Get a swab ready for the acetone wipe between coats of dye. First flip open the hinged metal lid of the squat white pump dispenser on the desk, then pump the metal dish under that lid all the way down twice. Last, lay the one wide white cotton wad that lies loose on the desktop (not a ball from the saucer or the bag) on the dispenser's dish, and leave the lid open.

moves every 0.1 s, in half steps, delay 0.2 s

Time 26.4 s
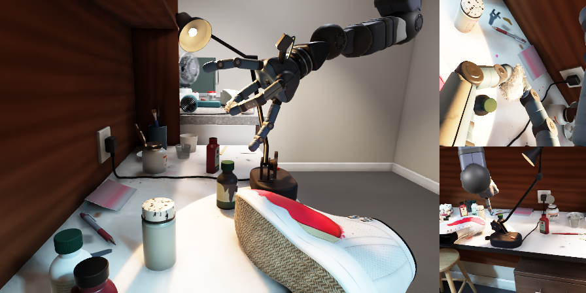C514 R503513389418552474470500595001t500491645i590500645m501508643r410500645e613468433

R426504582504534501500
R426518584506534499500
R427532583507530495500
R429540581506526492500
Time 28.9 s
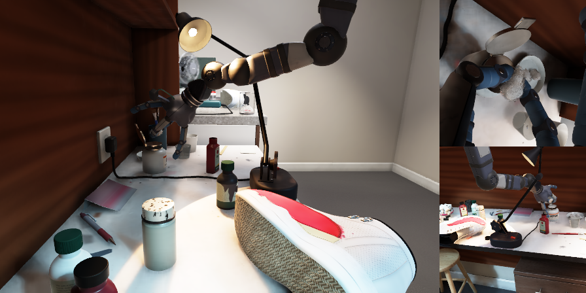C514 R452542454430567526525488596001t500491645i590500645m501508643r410500645e557481416

R493516502
R496510502
hold
hold
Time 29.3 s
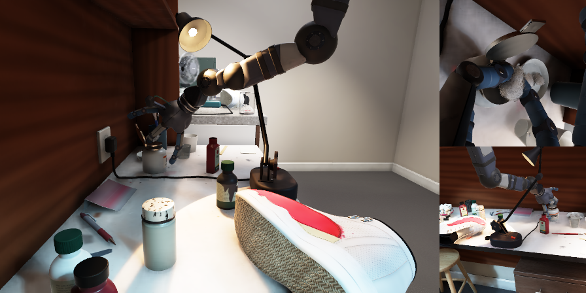C514 R450545454430567526525488596001t500491645i590500645m501508643r410500645e553480417

R504500498
R507502495t500502498i505500498m499497498r495500498
Rt500493500i514500492m499507501r485500492
R501500498t500485502i517500490m500516503r484500491
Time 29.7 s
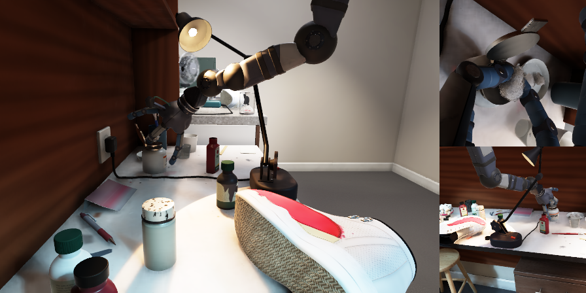C514 R451545454430567526525488596001t500491645i590500645m500508643r410500645e554480417

Rt500484502i520500486m500517503r484500490
Rt500485502i513500491m500514502r487500490
R501502498498500499500t500488502i509500493m500507501r490500492
Rt500490502
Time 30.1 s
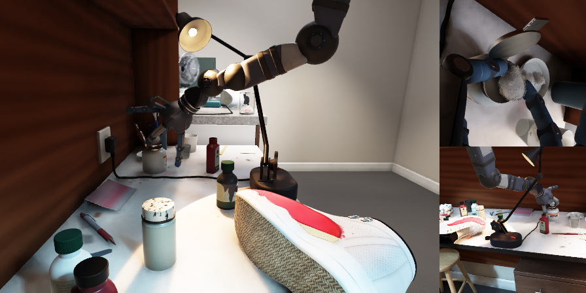C514 R451545454430566527525488596030t500478645i611500632m500524646r390500634e554480416

hold
Rr498500498
Rt500496502
Rt500497502
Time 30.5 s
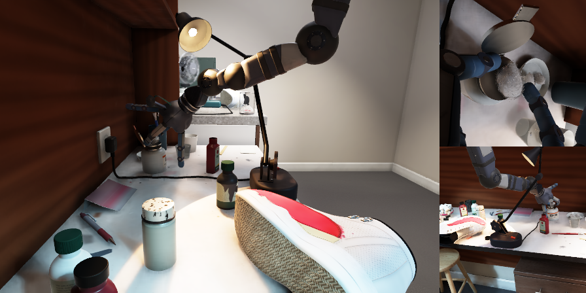C514 R451545454430567526525489596039t500471646i615500629m500526647r385500629e554480416

Rt500498502
hold
R504504498t500499501
R504504501
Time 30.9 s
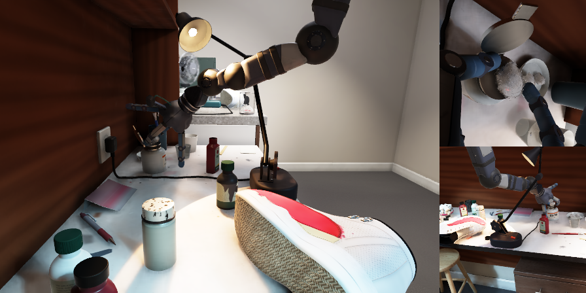C514 R451545454430567526525489596038t500472647i615500629m500526647r385500629e554480416

R504504501
R504504501t500498501
R506502499
R507498501
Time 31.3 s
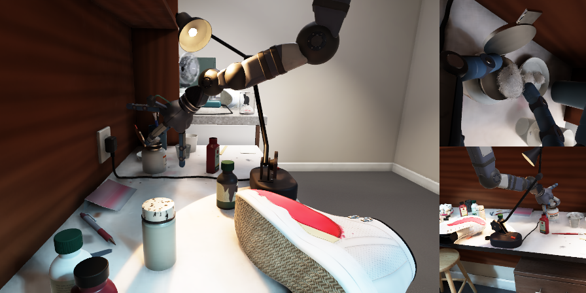C514 R452545454430567526525489596037t500473647i615500629m500526647r385500629e555480416

R508490499
R508480499t500500501
R518474491t500502499
R530470478
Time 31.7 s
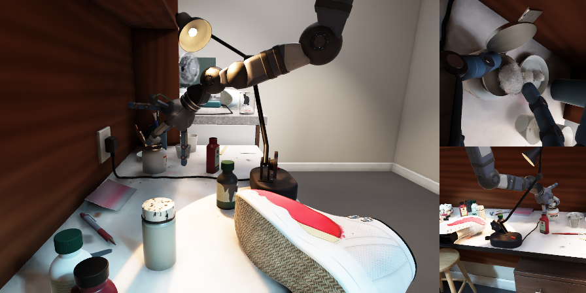C514 R453543454431567526525489596039t500471648i615500629m500526647r385500629e557481416

R543470463t500502499
R550468451497498500500
R551466441494496501500
R550462435493496502500
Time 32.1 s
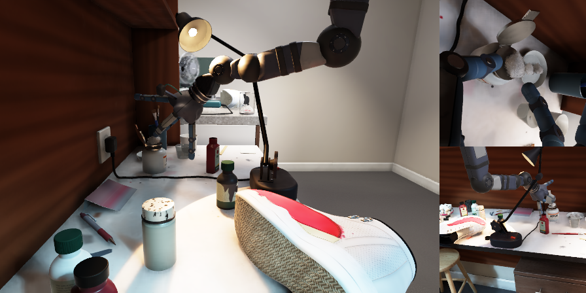C514 R462536447430567525524489596036t500474647i615500629m500526647r385500629e569482411

R547460435493496502500
R546462440492494501500
R535468454492496501500
R525478469494496501500
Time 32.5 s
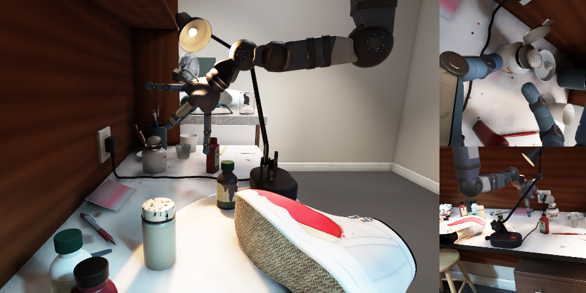C514 R473527433429568519521495598036t500474647i615500629m500526647r385500629e583481409

R513488484
hold
hold
R500500500
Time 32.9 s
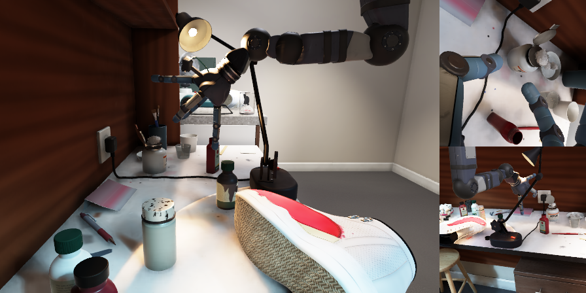C514 R476524429429568516519497598036t500474647i615500629m500526647r385500629e587481409

hold
hold
hold
hold
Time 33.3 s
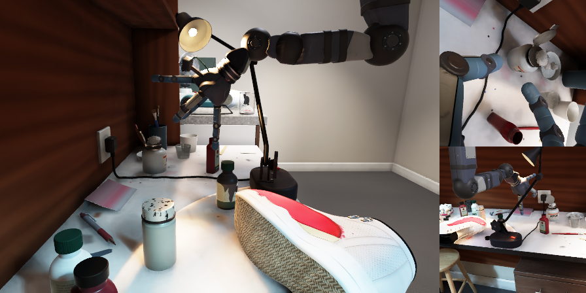C514 R476524429429568516519497598036t500474647i615500629m500526647r385500629e587481409

hold
hold
hold
hold
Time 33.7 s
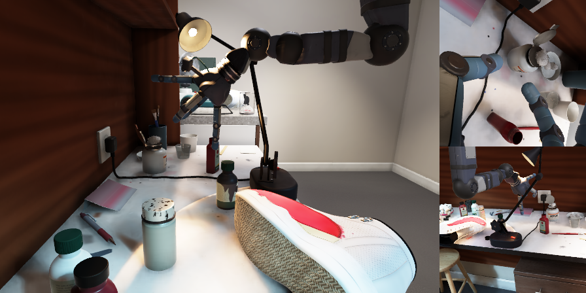C514 R476524429429568516519497598036t500474647i615500629m500526647r385500629e587481409

done
